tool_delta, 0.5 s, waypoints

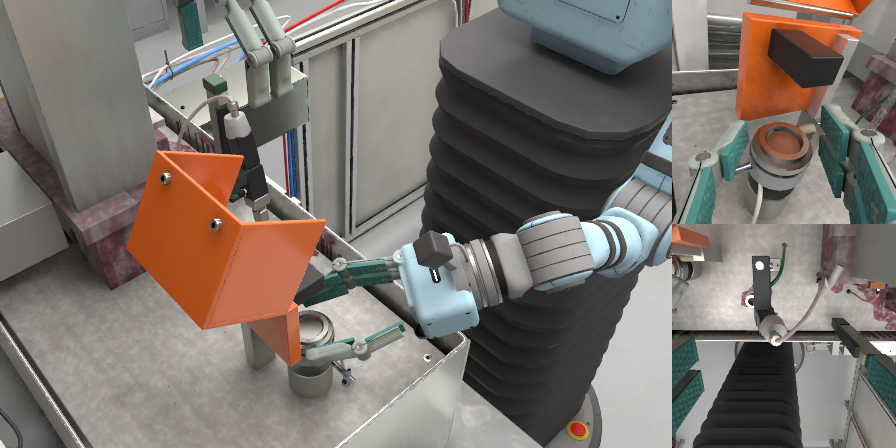R -107 355 597, 0 100 0, -66 0 75, 120. L -18 524 417, -95 30 -11, -18 -23 96, 56. Camera 626, 0 69 73, 100 0 0

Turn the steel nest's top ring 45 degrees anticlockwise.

R500500500 L500500501501500500488
